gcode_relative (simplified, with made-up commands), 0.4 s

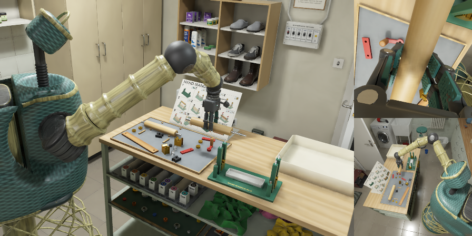R 818 -110 188, 0 -1 -100, -88 -48 0, 43. Base. Camera -106 -1324 908, 46 78 -41, 87 -49 4

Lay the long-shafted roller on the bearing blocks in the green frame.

G91 G1 X9.0 Y-95.8 Z19.4 A0.3 B0.0 C0.6 S33.7
